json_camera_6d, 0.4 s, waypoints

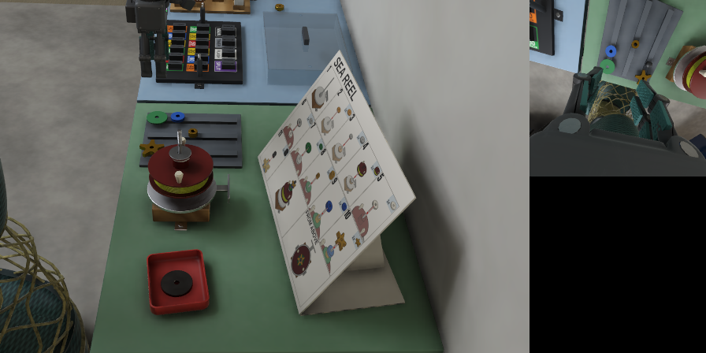R -229 -241 1289, -6 75 66, 5 66 -75, 58. Camera 881, 6 -74 -67
{"arm": {"position": [-0.229, -0.241, 1.289], "rotation": [0.997, 0.013, 0.074, 0.047, 0.664, -0.746], "gripper": 0.058}}

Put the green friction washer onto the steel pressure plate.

{"arm": {"position": [-0.246, -0.172, 1.393], "rotation": [0.997, 0.008, 0.082, 0.056, 0.665, -0.745], "gripper": 0.058}}
